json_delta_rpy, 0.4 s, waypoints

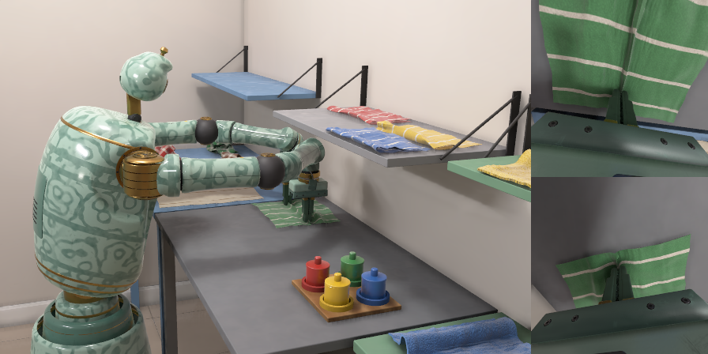R 666 -79 793, 0 1 -100, -100 9 0, 2. L 679 96 793, -1 0 -100, -100 9 1, 2. Base. Camera -147 -1678 1408, 37 89 -26, 92 -38 1

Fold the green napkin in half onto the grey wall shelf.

{"right": {"position": {"x": 0.6, "y": -0.3, "z": 1.3}, "rotation": {"roll": 0.5, "pitch": 0.4, "yaw": -0.6}, "grip": 0.00}, "left": {"position": {"x": 0.6, "y": 0.5, "z": 0.7}, "rotation": {"roll": -0.4, "pitch": -0.6, "yaw": 0.0}, "grip": 0.00}, "base": {"forward": 0.1, "left": 0.1, "turn_left": 0.0}}
